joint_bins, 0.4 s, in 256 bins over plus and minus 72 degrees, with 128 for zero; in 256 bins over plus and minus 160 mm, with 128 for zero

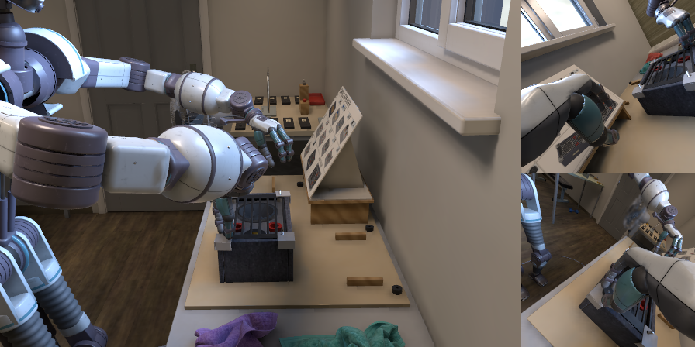R joints 102 48 -109 109 120 -49 -62, 543 -80 1007, -1 2 -100, -27 96 3, 13, tips 19 40 153, 33 72 154, 9 75 154. L joints 59 74 -62 99 134 -27 -65, 681 356 1033, 32 -35 -88, -58 67 -47, 58, tips 22 -18 153, 34 -97 155, 9 -97 155. Torso joints 551. Base. Camera 657 -1186 1588, -2 93 -37, 100 1 -3

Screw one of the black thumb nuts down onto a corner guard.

139 132 112 140 100 156 183 0 129 134 124 127 124 126 127 123 125 128 127 128 127 128 128 128 125 128 128 128 128 128 128 128 128 128 129 128 128 128
